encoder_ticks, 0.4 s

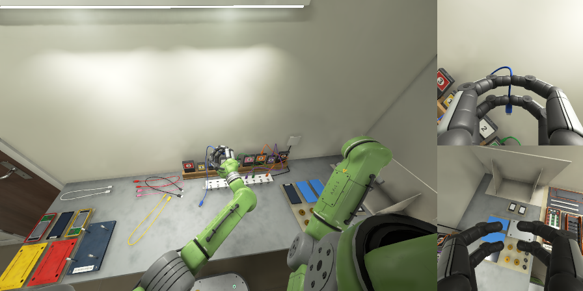R joints 46 -28 87 74 120 120 -110, 355 -591 325, 16 -62 -77, -97 -26 0, 21, tips 18 -18 131, 18 18 131, -18 18 131, -18 -18 131. L joints -53 -15 77 31 65 79 21, 584 -82 313, 97 25 5, 14 -71 69, 0, tips 19 6 131, 18 -5 131, -18 -9 131, -18 6 131. Torso joints 800. Base. Camera 113 -15 801, 71 -11 -69, -15 -99 0
2566,1734,3041,2890,3418,3413,795,21,18,-18,131,18,18,131,-18,18,131,-18,-18,131,1449,1875,2922,2397,2792,2946,2282,0,19,6,131,18,-5,131,-18,-9,131,-18,6,131,800,0,0,2048

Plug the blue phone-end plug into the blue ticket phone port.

2566,1734,3041,2890,3418,3413,795,21,18,-19,131,18,18,131,-18,19,131,-18,-18,131,1558,1912,2837,2340,2705,2711,2256,0,19,-18,109,18,29,95,-18,26,96,-18,-29,95,800,0,0,2048
